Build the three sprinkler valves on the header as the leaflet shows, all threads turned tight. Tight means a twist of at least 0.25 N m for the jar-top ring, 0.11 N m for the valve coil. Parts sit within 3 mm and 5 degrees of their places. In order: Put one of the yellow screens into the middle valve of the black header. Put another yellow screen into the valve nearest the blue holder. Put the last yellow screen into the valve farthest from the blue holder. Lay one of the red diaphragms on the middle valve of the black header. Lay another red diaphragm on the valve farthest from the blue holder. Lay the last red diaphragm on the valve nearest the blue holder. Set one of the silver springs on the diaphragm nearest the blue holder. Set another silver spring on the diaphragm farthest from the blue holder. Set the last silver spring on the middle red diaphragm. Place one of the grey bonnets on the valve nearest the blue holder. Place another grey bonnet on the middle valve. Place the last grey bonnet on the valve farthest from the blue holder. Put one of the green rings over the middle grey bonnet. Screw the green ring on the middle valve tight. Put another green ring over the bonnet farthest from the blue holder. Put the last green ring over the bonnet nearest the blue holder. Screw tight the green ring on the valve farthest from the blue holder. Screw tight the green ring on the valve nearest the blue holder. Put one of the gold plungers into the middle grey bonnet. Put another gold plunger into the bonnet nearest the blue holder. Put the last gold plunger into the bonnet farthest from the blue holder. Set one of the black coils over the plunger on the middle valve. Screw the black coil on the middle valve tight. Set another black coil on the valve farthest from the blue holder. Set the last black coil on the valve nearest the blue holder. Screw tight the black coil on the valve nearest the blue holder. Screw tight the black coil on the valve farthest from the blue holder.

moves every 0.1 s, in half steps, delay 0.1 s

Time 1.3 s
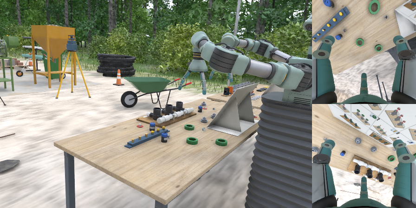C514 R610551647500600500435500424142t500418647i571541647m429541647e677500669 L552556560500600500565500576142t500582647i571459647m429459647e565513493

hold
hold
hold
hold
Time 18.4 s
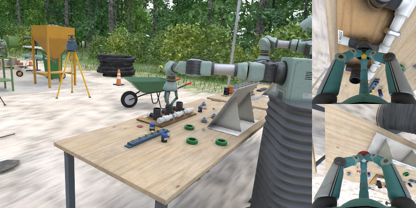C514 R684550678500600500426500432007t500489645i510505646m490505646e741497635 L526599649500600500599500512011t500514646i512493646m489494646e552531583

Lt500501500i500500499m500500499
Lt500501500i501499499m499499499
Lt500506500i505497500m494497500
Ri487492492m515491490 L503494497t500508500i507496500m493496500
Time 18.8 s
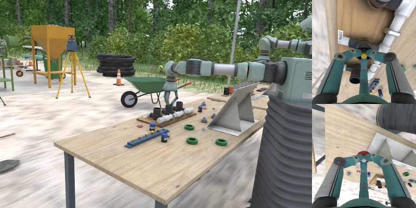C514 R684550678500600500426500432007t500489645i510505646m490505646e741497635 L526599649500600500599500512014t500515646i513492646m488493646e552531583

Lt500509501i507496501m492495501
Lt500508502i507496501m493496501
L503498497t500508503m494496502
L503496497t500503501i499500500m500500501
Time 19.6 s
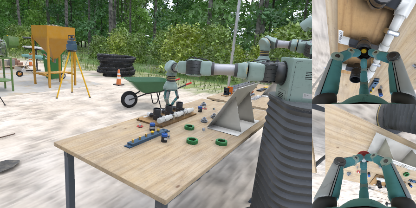C514 R684550678500600500426500432007t500489645i510505646m490505646e741497635 L526598649500600500599500512015t500517644i512493643m488493643e552531583

L498474474500496500500t500509505i512493506m489494506
L494478452500492500500
L486484431500492500500e495506447
L481490406500490500500e496512425
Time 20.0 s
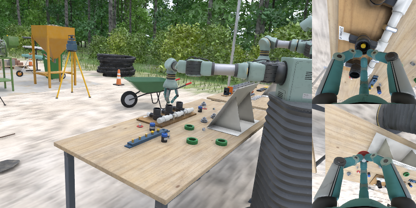C514 R685550678500600500426500432007t500489645i510505646m490505646e741497635 L525594645500600500599500514019t500519646i515492645m486492645e552530579

L476496389500490500500e495514412
L474500374500490500500e501514398
L475506366500490500500e504508398
L473510362500490500500e510506399
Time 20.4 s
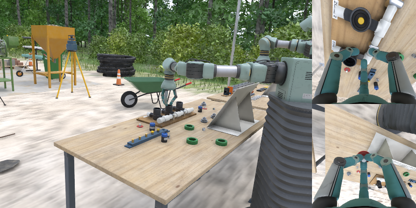C514 R684550678500600500426500432007t500489645i510505646m490505646e741497635 L521593627500600500598500520027t500522647i519489647m482490647e551533563

L472512360500490500500e515508402
L470514361500490500500e522512403
L470518361500490500500e523512413
L472522360500490500500e528508415
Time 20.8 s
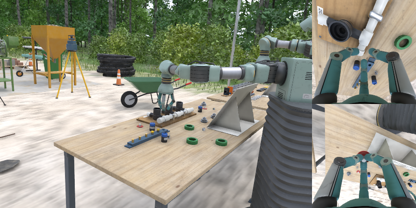C514 R685550678500600500426500432007t500489645i510505646m490505646e741497635 L515596604500600501597500526027t500522647i519489647m481489647e553534543

L472522363499490499500e530506423
L474522374500490500500e525512439
L479520392500490500500e522512453
L484522414499490501500e519510464
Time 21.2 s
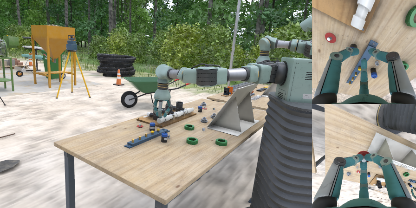C514 R684550678500600500426500432007t500489645i510505646m490505646e741497635 L510600580500600500595500532027t500522647i519489647m481489647e559536529

L487522433499490501500e511514479
L492520453499490501500
L496514469500490500500
L499514482500492500500
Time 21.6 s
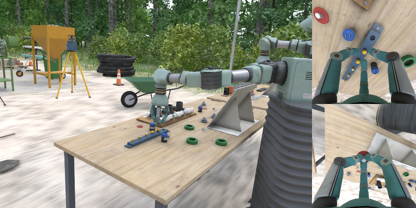C514 R685550678500600500426500432007t500489645i510505646m490505646e741497635 L507604567500600500593500537027t500522647i519489647m481489647e562538523

L499510490500494500500
L500504494500496500500
hold
L501498499
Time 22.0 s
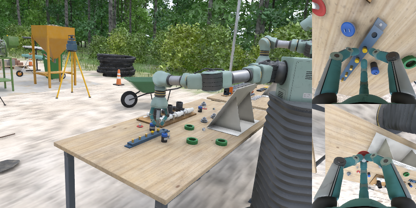C514 R684550678500600500426500432007t500489645i510505646m490505646e741497635 L506607565500600500591500541027t500522647i519489647m481489647e562539522

hold
hold
L504504499
L504512499
L506520497
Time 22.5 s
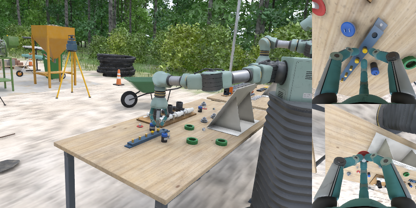C514 R684550678500600500426500432007t500489645i510505646m490505646e741497635 L506607565500600500591500541027t500522647i519489647m481489647e562539522

L504522496
L504524496
L503520497t500495500i496502500m504502500
L503516497t500494500
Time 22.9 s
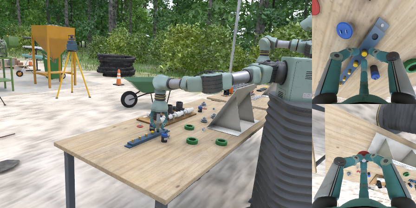C514 R684550678500600500426500432007t500489645i510505646m490505646e741497635 L507612565500600500591500541027t500522647i519489647m482490647e562542522

L501510499t500494500i496503500m504502500
L501504499t500495500i496503500m504503500
Lt500499499i499501499m501501499
Lt500494497i494503497m506504497
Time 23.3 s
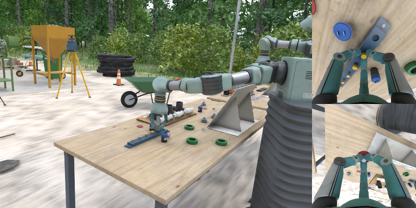C514 R684550678500600500426500432007t500489645i510505646m490505646e741497635 L507614565500600500591500541015t500514647i514492647m486492647e563543522

Lt500491496i490506495m511506495
L503488497
L501476499t500492497i490506495m511506495
L501458499e499484499
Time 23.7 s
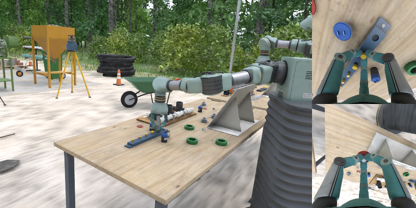C514 R684550678500600500426500432007t500489645i510505646m490505646e741497635 L507613565500600500591500541011t500512646i512493646m488493646e563543522

L501446501i491505495m510505494
L502440509t500494497i492504496m509505495
L500440524m508504496
L501442551t500495497i493504496m507504496
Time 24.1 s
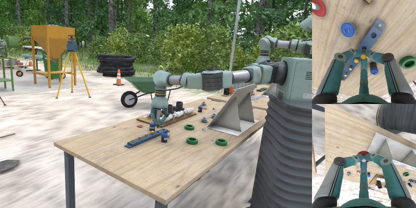C514 R685550678500600500426500432007t500489645i510505646m490505646e741497635 L507605566500600500591500541010t500512646i512493646m488493646e562539522

L500446576i493503497e472476553
L497450603e464484576
L496456623t500494497i492504496m509505495
L496458640t500493497i491505495m510505495
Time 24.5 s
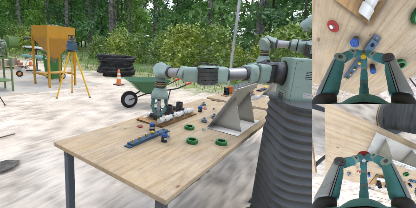C514 R684550678500600500426500432007t500489645i510505646m490505646e740497635 L506596580500600500591500541011t500512646i512493646m488493646e558534529

L497462647e462484627
L498466646e470490630
L498470637e479494628
L498474616
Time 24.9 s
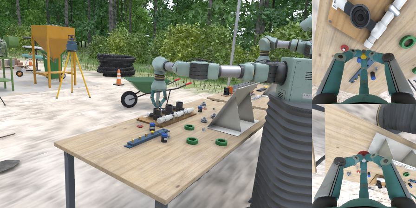C514 R684550678500600500426500432007t500489645i510505646m490505646e741497635 L506590606500600500591500541010t500512646i512493646m488493646e552531549

L499478593
L500482565
L501486543
hold
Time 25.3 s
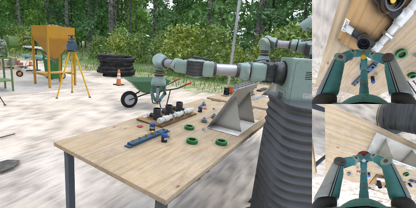C514 R684550678500600500426500432007t500489645i510505646m490505646e741497635 L505587622500600500591500541010t500512646i512493646m488493646e551529566

L503494506
hold
hold
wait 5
L503506497501500504500
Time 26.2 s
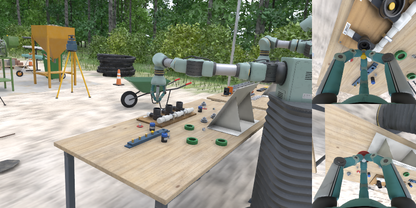C514 R684550678500600500426500432007t500489645i510505646m490505646e741497635 L505586624500600500591500541010t500512646i512493646m488493646e551529569

L504516496503500506500
L506530495503500506500
L506538495
L504540496
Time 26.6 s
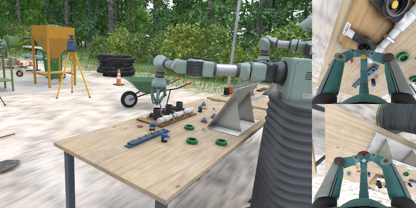C514 R684550678500600500426500432007t500489645i510505646m490505646e741497635 L506590624497600501591502541010t500512646i512493646m488493646e551530567

L503534497501500501500
L503526497
L503518497
L503512497
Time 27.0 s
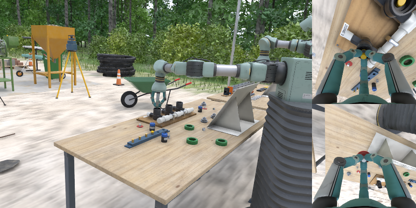C514 R684550678500600500426500432007t500489645i510505646m490505646e741497635 L506597623496600501591503541010t500512646i512493646m488493646e551531566

L501506499
L503502497
hold
hold
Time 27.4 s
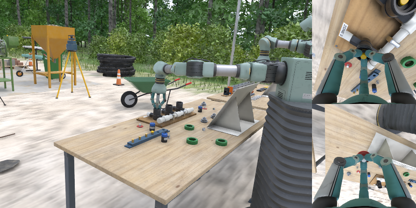C514 R684550678500600500426500432007t500489645i510505646m490505646e741497635 L506599623496600501591503541010t500512646i512493646m488493646e551531566

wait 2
Lt500495498i494503497m507504496
Lt500498499i498501499m502501499
Lt500501500i501500500m499500500
hold
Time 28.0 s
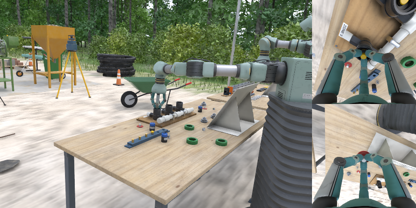C514 R684550678500600500426500432007t500489645i510505646m490505646e741497635 L506599623496600501591503541012t500513646i513493646m487493646e551531566

hold
Lt500501500i501499500m499499500
Lt500507500i505496500m494497500
Lt500509500i507496500m493496500
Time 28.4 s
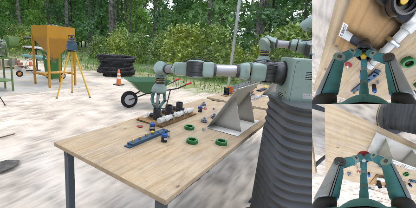C514 R684550678500600500426500432007t500489645i510505646m490505646e741497635 L506599623496600501591503541014t500514646i514492646m486492646e551531566

Lt500510501i508495501m492495501
Ri486493492m515490490 Lt500510501i507496501m493496501
Lt500509502m494496502
L503496500t500506503i502499502m497498502
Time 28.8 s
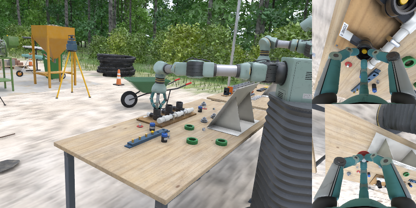C514 R685550678500600500426500432007t500489645i510505646m490505646e741497635 L505598623496600502591503541027t500519644i520488646m482490645e551531566

L504494499t500500501i496503499m503501500
L503488497t500493498i488507495m510506496
L502480493t500487495i484509492m514509493e501506504
L501474483i488507494m511507494
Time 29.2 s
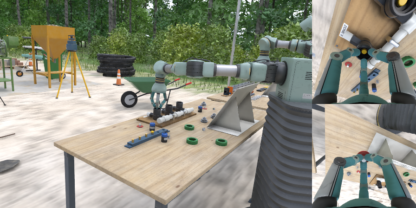C514 R684550678500600500426500432007t500489645i510505646m490505646e741497635 L506597624496600501591503541017t500517644i514492644m487492644e551531566

L500474470t500507503i507496504m492495504
L498480445
L495488421499500499500m490494505
L492496393
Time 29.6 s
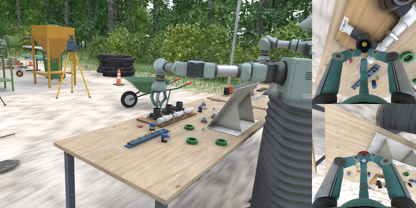C514 R684550678500600500426500432007t500489645i510505646m490505646e741497635 L505594618496600501591503541022t500520646i516491645m484490646e551531562

L490504374e514502411
L488510357e520510400
L488516348e522514403
Re493506501 L488518342500500497500e528510406
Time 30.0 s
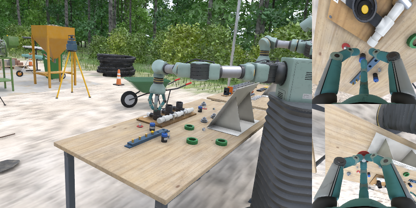C514 R684550678500600500426500432007t500489645i510505646m490505646e741497635 L503595596497600501591502541027t500522646i518490646m482489646e553531546

L488522345e529508416
L491526357e526510430
L491524375499500499500e525510447
L493524401e520512463
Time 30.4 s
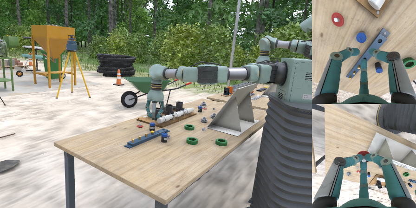C514 R685550678500600500427500432007t500489645i510505646m490505646e741498635 L500600570498600501591501541027t500522646i518490646m482489646e558533530

L495524423
L497526446
L499522463499498499500
L499516479
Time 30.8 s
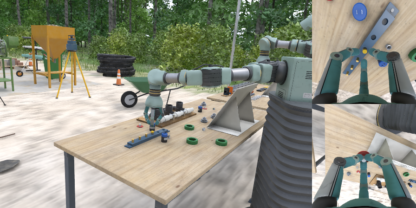C514 R684550678500600500426500432007t500489645i510505646m490505646e741497636 L499604557499600500591501541027t500522646i518490646m482489646e561535523

L500512489
L502506496
hold
hold
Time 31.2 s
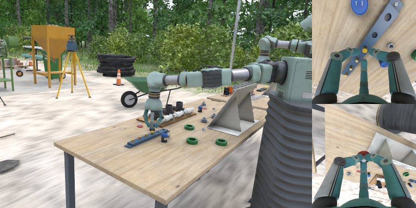C514 R684550678500600500426500432007t500489645i510505646m490505646e741497635 L499607555499600500591500542027t500522646i518490646m482489646e561536523

hold
L503504497
L504512496
L504520496501500499500
L504524499
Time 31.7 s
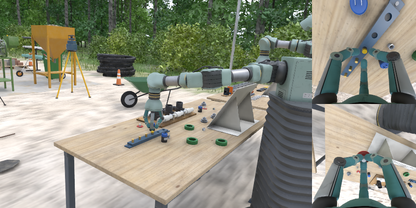C514 R684550678500600500426500432007t500489645i510505646m490505646e741497635 L499608555499600500591501542027t500522646i518490646m482489646e561537523

L504524499
L503520497t500496500i497501500m503502500
L503514497m504502500
L501510499t500496500i497502500m504502500
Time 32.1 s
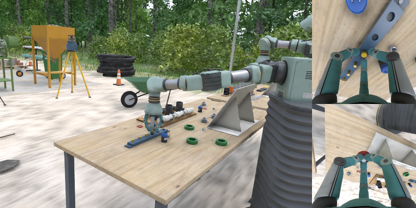C514 R684550678500600500426500432007t500489645i510505646m490505646e741497635 L499613555500600500591500542024t500520646i517490646m483490647e561540524

Lt500496500i497502500m504502500
Lt500496500i497502500m504502500
Lt500496500i497502500m503502500
Lt500497499i496502499m504503498
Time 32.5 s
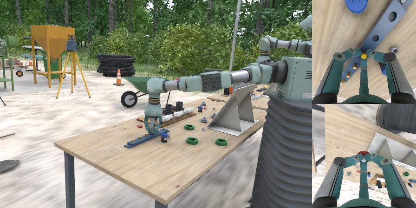C514 R684550678500600500426500432007t500489645i510505646m490505646e741497635 L499614555500600500591500542014t500515647i513492646m487492647e561540524

L503486497t500494497i492505496m509505495
Ri487492492m515491490 L503476497t500492495i490506494m511507493e496494501
L503458497t500493497i491505495m510506495e500486497
L503448500t500493497i491505495m510506495
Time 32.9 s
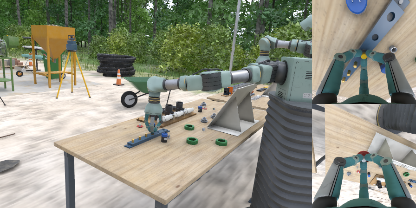C514 R684550678500600500426500432007t500488645i510505646m490505646e741497635 L499612555500600500591500542011t500513646i512493646m489493646e561540524

L505440509
R503498497 L512444522
L521448546t500493496
L530452571
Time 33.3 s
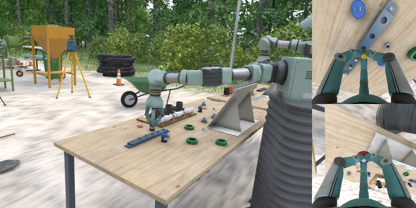C514 R685550678500600500426500432007t500488645i510505646m490505646e741497635 L500603557500600500591500542011t500513646i512493646m489493646e561535523

L540456597e485482528
L546460615e479486539
L552464631e475492553
L556468638e472494567
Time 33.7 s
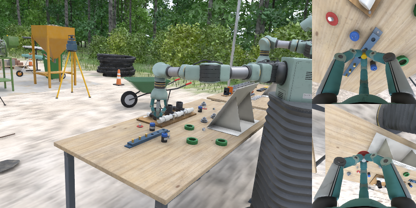C514 R685550678500600500426500432007t500488645i510505646m490505646e741498635 L507596575500600500591500542011t500513645i512493646m489493646e560531526

L559470644e470498577
L560474646e469500588
L560476646e470502598
L559478644e473502606
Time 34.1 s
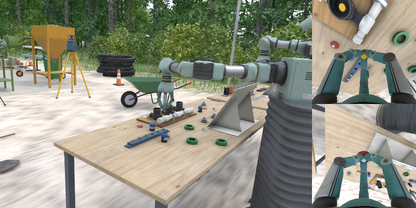C514 R684550678500600500426500432007t500488645i510505646m490505646e740498635 L517591600500600500591500542011t500513645i512493646m489493646e555530538

L559482644e477502614
L559484644e484502621
L559484644e490502628
L559486644
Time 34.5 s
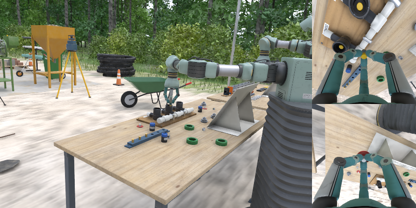C514 R684550678500600500426500432007t500488645i510505646m490505646e741497635 L527589626500600500591500542011t500513645i512493646m489493646e551530556

L559488644
L560490643
L558492637
L553492625
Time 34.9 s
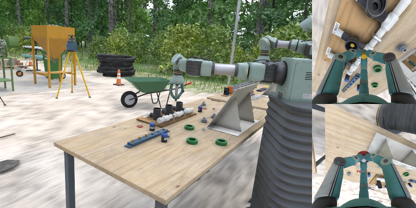C514 R684550678500600500426500432007t500488645i510505646m490505646e741497635 L537587651500600500591500542011t500513645i512493646m489493646e552530579

L544494607
L536494586
L526494561
L518494538
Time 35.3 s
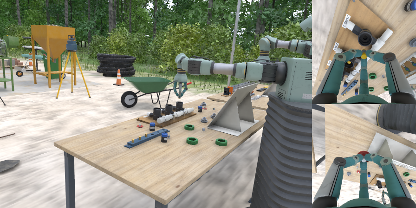C514 R684550678500600500426500432007t500488645i510505646m490505646e741497635 L545587670500600500591500542011t500513645i512493646m489494646e557530598

L511494517
hold
hold
hold
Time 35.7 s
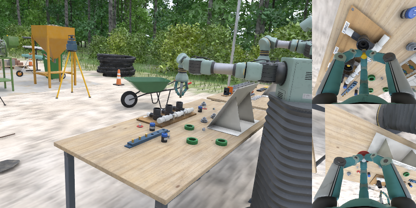C514 R684550678500600500426500432007t500488645i510505646m490505646e741497635 L546586674500600500591500542011t500513645i512493646m489494646e559530604

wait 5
L501506499
L500516500500500503500
L499532499501500504500
L499540499
